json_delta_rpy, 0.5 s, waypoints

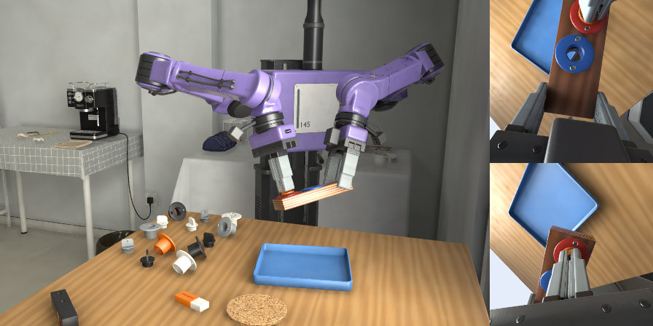R 519 -302 145, 30 17 -94, -87 -36 -34, 3. L 534 -186 143, 24 -34 -91, -96 8 -28, 63. Camera 1406 -712 406, -92 33 -21, 34 94 0

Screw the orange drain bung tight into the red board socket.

{"right": {"position": {"x": 0.1, "y": 0.0, "z": -0.6}, "rotation": {"roll": 10.6, "pitch": 17.6, "yaw": -57.9}, "grip": 0.00}, "left": {"position": {"x": -10.3, "y": 1.3, "z": -2.3}, "rotation": {"roll": -1.4, "pitch": -0.9, "yaw": 4.7}, "grip": 0.57}}
